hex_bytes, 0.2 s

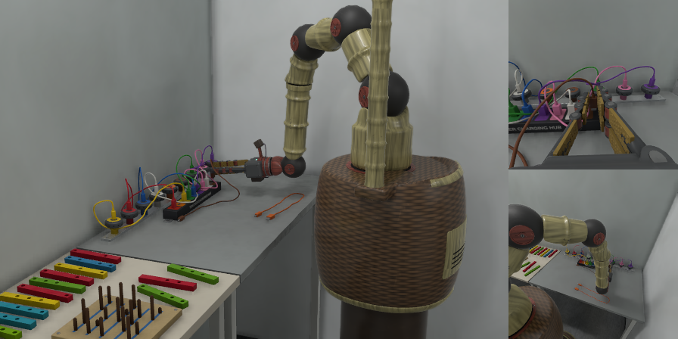R -129 657 2272, -92 15 36, 36 0 93, 16. Base. Camera 734, 0 28 96, 100 0 0

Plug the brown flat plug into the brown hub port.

7F87EA7FB7EF8077F6FFF800800800
